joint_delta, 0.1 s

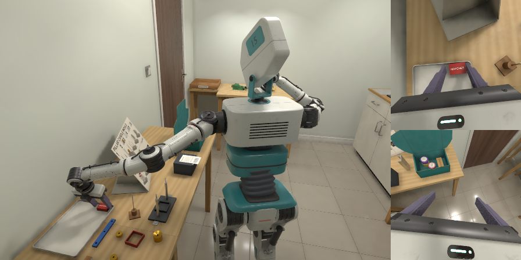R joints 75 41 -48 111 79 -91 17, 513 -111 293, 40 40 -82, 71 -71 0, 128. L joints 108 131 -108 44 109 -85 -105, -15 752 30, 39 -12 -91, -29 -96 0, 63. Torso joints 364. Base. Camera -926 415 810, 90 -11 -42, -12 -99 -1

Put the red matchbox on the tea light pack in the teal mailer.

L513489490477497501489500
